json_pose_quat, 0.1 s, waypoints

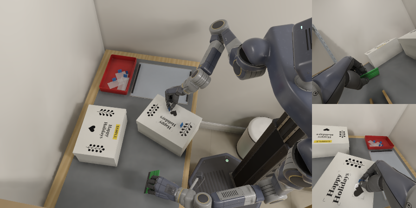R 373 -267 145, 21 35 -91, 58 -80 -17, 0, tips 15 40 125, 17 53 126, 6 43 74, -10 40 66, -22 39 59. L 524 56 95, 44 -45 -77, -69 38 -62, 1, tips 15 -38 124, 22 -53 125, 4 -54 125, -12 -54 120, -27 -53 109. Base. Camera 587 380 1209, -12 -53 -84, -98 21 1
{"right": {"position": [0.373, -0.267, 0.145], "rotation": [0.140, -0.935, -0.287, -0.153], "gripper": 0.000, "thumb": [0.015, 0.040, 0.125], "index": [0.017, 0.053, 0.126], "middle": [0.006, 0.043, 0.074], "ring": [-0.010, 0.040, 0.066], "little": [-0.022, 0.039, 0.059]}, "left": {"position": [0.524, 0.056, 0.095], "rotation": [0.091, -0.450, 0.827, -0.324], "gripper": 0.001, "thumb": [0.015, -0.038, 0.124], "index": [0.022, -0.053, 0.125], "middle": [0.004, -0.054, 0.125], "ring": [-0.012, -0.054, 0.120], "little": [-0.027, -0.053, 0.109]}, "base": [0.000, 0.000, 0.000]}

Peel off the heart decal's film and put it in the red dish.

{"right": {"position": [0.372, -0.266, 0.151], "rotation": [0.113, -0.935, -0.293, -0.165], "thumb": [0.015, 0.045, 0.123], "index": [0.018, 0.046, 0.124], "middle": [0.006, 0.043, 0.070], "ring": [-0.010, 0.040, 0.062], "little": [-0.020, 0.039, 0.056]}, "left": {"position": [0.523, 0.057, 0.094], "gripper": 0.000, "thumb": [0.016, -0.053, 0.119], "index": [0.020, -0.043, 0.121], "middle": [0.005, -0.052, 0.124], "ring": [-0.011, -0.052, 0.119], "little": [-0.027, -0.052, 0.108]}}
